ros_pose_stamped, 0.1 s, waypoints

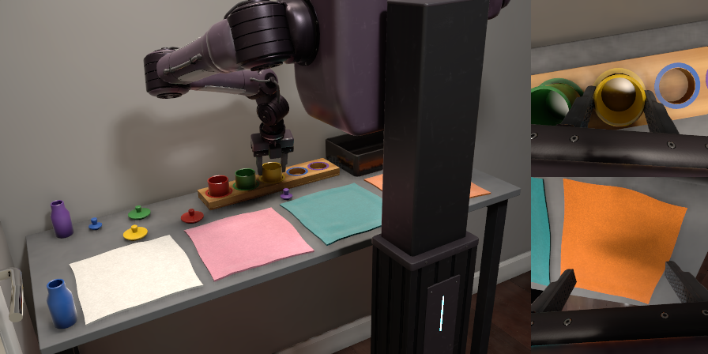R 260 -343 153, 0 5 -100, 22 -97 -5, 110. L 484 18 55, 33 -9 -94, -26 -96 0, 57. Base. Camera -757 625 646, 83 -39 -41, -45 -89 -7
right_pose: {position: {x: 0.2599, y: -0.3425, z: 0.1534}, orientation: {x: -0.993, y: -0.111, z: -0.005, w: 0.025}}
right_gripper: {position: 0.1100}
left_pose: {position: {x: 0.4837, y: 0.0180, z: 0.0547}, orientation: {x: 0.976, y: -0.131, z: 0.172, w: 0.023}}
left_gripper: {position: 0.0568}
base: {forward: 0.0000, left: 0.0000, turn_left: 0.000}

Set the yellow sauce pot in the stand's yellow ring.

right_pose: {position: {x: 0.2599, y: -0.3420, z: 0.1541}, orientation: {x: -0.993, y: -0.115, z: -0.008, w: 0.028}}
left_pose: {position: {x: 0.4837, y: 0.0179, z: 0.0546}, orientation: {x: 0.977, y: -0.126, z: 0.173, w: 0.022}}
left_gripper: {position: 0.0708}
base: {forward: -0.0002, left: 0.0001, turn_left: 0.000}
